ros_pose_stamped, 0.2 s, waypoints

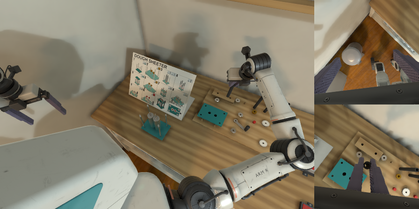R 445 -643 239, 38 -17 -91, -40 -92 1, 14. L 509 222 348, 0 0 -100, 0 -100 0, 128. Base. Camera 44 -180 890, 54 -8 -84, -30 -95 -10
right_pose: {position: {x: 0.4453, y: -0.6431, z: 0.2391}, orientation: {x: 0.957, y: -0.198, z: 0.206, w: 0.046}}
right_gripper: {position: 0.0144}
left_pose: {position: {x: 0.5087, y: 0.2224, z: 0.3484}, orientation: {x: 1.000, y: 0.000, z: 0.000, w: 0.000}}
left_gripper: {position: 0.1280}
base: {forward: 0.0000, left: 0.0000, turn_left: 0.000}

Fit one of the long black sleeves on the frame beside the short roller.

right_pose: {position: {x: 0.4530, y: -0.5906, z: 0.2540}, orientation: {x: 0.965, y: -0.161, z: 0.204, w: 0.035}}
right_gripper: {position: 0.0004}
left_pose: {position: {x: 0.5085, y: 0.2233, z: 0.3483}, orientation: {x: 1.000, y: 0.000, z: 0.000, w: 0.000}}
base: {forward: -0.0004, left: 0.0001, turn_left: 0.000}
